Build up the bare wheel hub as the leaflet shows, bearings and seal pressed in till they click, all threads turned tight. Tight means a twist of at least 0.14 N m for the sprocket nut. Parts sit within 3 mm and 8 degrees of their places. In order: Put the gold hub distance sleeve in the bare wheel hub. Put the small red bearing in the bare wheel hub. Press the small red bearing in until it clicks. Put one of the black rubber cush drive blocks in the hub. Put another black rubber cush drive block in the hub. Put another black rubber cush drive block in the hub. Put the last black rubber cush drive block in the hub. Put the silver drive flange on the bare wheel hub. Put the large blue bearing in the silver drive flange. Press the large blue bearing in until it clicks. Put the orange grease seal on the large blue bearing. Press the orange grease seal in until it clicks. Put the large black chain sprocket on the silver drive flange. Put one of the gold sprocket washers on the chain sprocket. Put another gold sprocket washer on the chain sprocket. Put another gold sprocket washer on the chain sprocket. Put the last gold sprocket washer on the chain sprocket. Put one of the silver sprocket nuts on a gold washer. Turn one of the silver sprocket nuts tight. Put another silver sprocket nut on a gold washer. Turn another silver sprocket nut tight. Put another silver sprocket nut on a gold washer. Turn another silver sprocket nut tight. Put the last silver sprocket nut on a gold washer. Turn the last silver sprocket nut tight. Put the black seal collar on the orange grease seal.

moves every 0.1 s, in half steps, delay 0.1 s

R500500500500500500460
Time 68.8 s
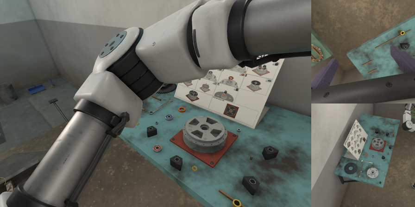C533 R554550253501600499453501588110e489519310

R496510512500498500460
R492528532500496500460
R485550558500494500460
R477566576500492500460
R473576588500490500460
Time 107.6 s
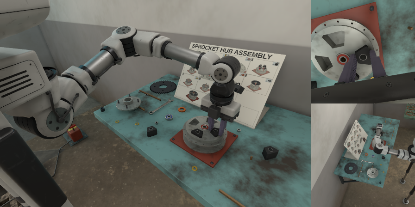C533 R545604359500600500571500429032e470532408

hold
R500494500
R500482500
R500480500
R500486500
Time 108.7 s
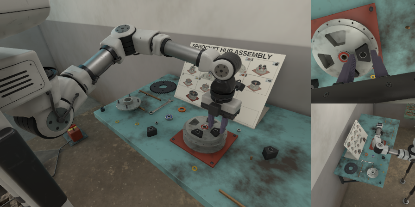C533 R547599358500600500569500427032e472530406

R595492463500534500500
R607506458500542500500
R611514458500544500500
R609524458501542498500
R603530460501538498500
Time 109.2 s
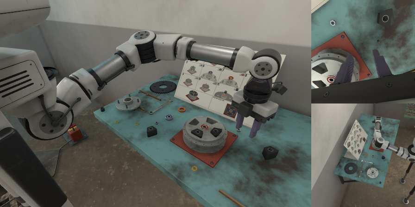C533 R572599349500600500542500409040e493537388

R577538471501530498500
R549540481501520498500
R523528492
R510512499
R502502501
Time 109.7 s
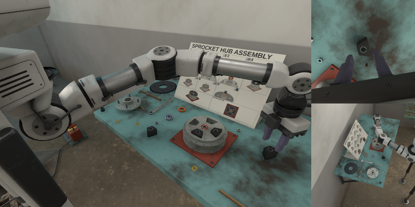C533 R586607343500600500524500403040e502544377

hold
hold
R501516498500502500500
R503532499
R503536499500502500500
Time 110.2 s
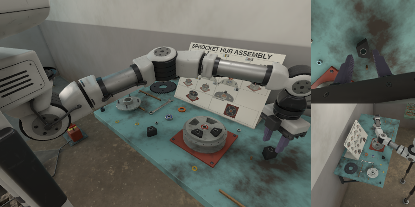C533 R586610343500600500524500403040e502546377

R502526501
hold
hold
R500500500
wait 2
R500500500500500500485
hold
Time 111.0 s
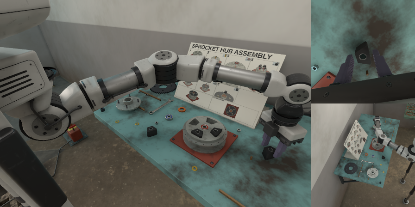C533 R586613343501600500523500403040e502547377

hold
hold
R500490500500504500500
R499470502500512500500
R486444509500532500500
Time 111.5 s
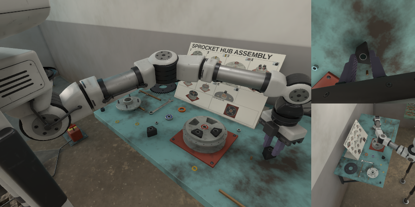C533 R586612343501600500521500402027e502546377

R465428520499560502500
R444428531499582502500
R429442539499594502500
R423458542499600502500
R423470542499602502500
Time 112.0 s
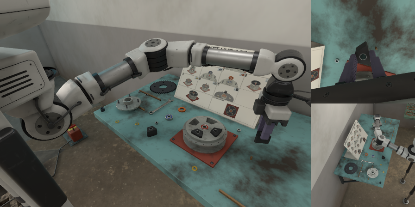C533 R574596350501600500461500408027e491538391

R425476542499602502500
R425480542499602502500
R425484542499602502500
R424486541499602502500
R423486542499600502500
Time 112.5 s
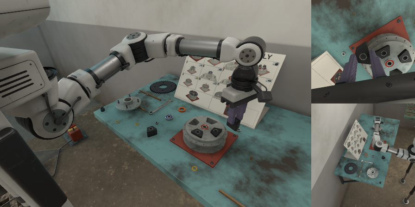C533 R555591360501600500404501472027e474537406

R420486543499600502500
R414494547501600503500
R410504549501598503500
R423518542499582502500
R448532529499558502500
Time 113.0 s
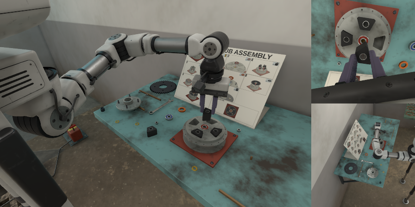C533 R534589372501600500417500555027e454540418

R475534514499532502500
R491520504499514502500
hold
hold
hold
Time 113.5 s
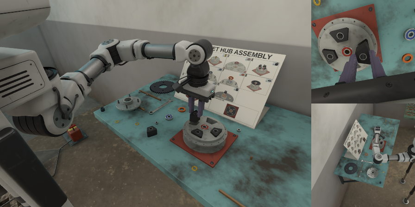C533 R529594375500600500430500571027e451543420

R500506500
R500512500
R500516500
R500514500
R500512500
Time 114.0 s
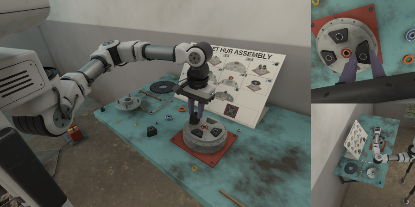C533 R529597375500600500430500571027e451545420

R500510500
R500508500
R500508500
R499512502
R499518502
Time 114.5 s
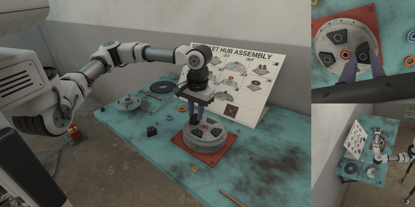C533 R529599375500600500430500571027e451546420

R499520502e499516502
R500516500e502516501
R500514500
R501514498
hold
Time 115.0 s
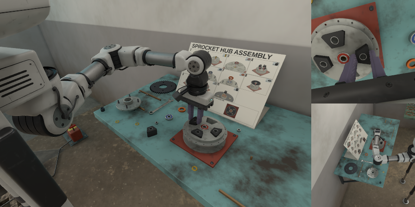C533 R529603375500600500430500571027e451549420

R500504500
hold
R500504500500500500497
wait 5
R500504500500500500510
R500504500500500500504
hold
hold
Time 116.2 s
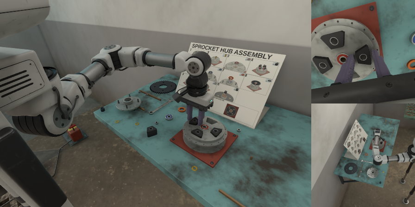C533 R529604375500600500430500571032e451549420

hold
hold
R500494500
R500484500
R500480500
hold
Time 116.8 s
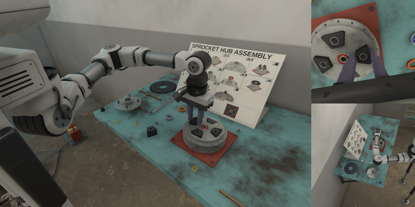C533 R529602375500600500430500571032e451548420

hold
hold
R481486501500504500508
R457474504500510500500
R423478508500518500500
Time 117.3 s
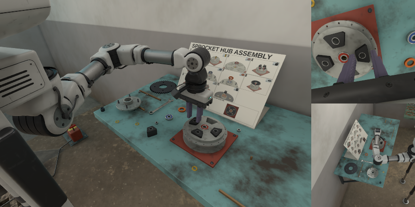C533 R525599375500600500432500573032e447546421

R398494509500526500500
R383508510500532500500
R382514509500534500500
R383522510499532502500
R391530509499528502500
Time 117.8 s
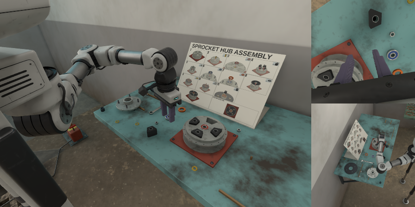C533 R498600378501600500453500588040e420549425

R418538506499522502500
R446540503500514500500e443532497
R475528500502508501500e474524497
Re494510499
hold
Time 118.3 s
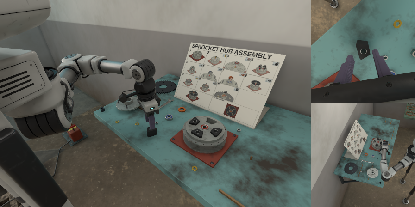C533 R485607379501600501464500593040e407555424

hold
hold
hold
R499516502
R499532502
R499536502
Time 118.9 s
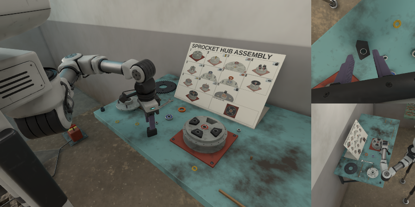C533 R485609379500600501463500593040e407557424

R500526500
R500514500
hold
hold
hold
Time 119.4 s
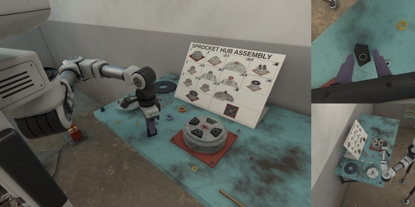C533 R485614379500600501463500593040e406558424

R500500500500500500486
hold
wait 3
R500500500500500500497
R502490501500498500500
R502470501500492500500
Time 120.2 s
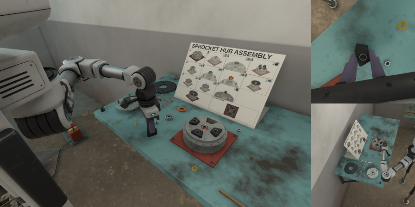C533 R485613379500600501463500593026e406558424

R516450500500476500496
R538432498500454500509
R563432497500432500500
R563452497500438500500
R536480497498466499500
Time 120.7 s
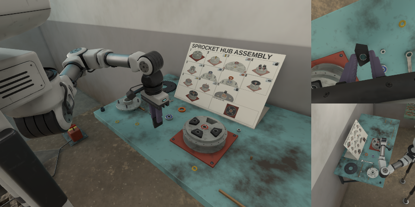C533 R495599379500600501430500571026e418548425

R510496499498490499500
hold
hold
R512484499500488500500
R529470497500472500500
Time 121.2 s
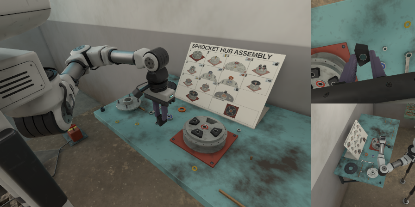C533 R497598378501600500425501566027e420547425

R561462496500448500500
R587468495500426500500
R601474493500410500500
R601482493500402500500
R601488493503400499500
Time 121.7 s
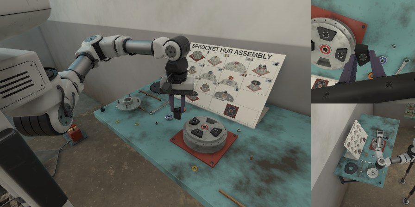C533 R518590377500600500400500507027e439537421

R604492492503400499500
R607500492501404498500
R603510494501414498500
R577524496501436498500
R545534497501460498500
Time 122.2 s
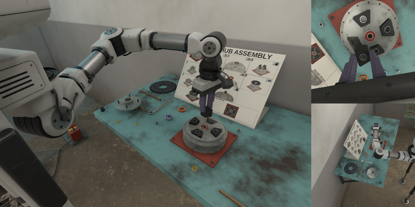C533 R543591375500600500423500436027e461533413

R519526499501480498500
hold
hold
hold
R499506502498500499500
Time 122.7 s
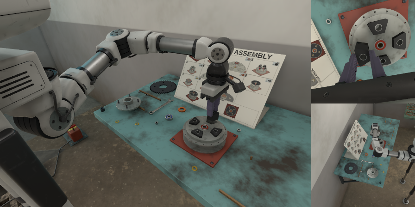C533 R545594375500600500429500429027e463534412

R499512502
R497516501498500499500
R498514499
R500512500
R500508500
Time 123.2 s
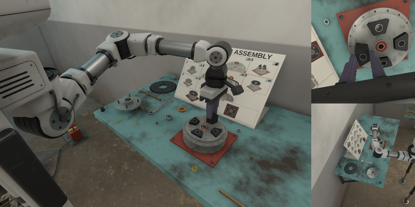C533 R545597375501600499429500429027e462536413

R500508500
R500508500
R502510501
R502514501
R502516501
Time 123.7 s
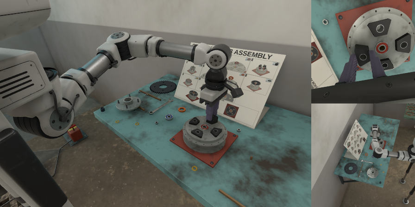C533 R545600375501600499429500429027e463537413

R500516500
R500516500
R500514500
R500508500
hold
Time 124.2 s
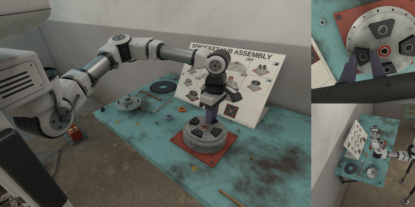C533 R545603375501600499429500429027e463539414

R500502500
hold
hold
R500502500500500500505
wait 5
R500494500
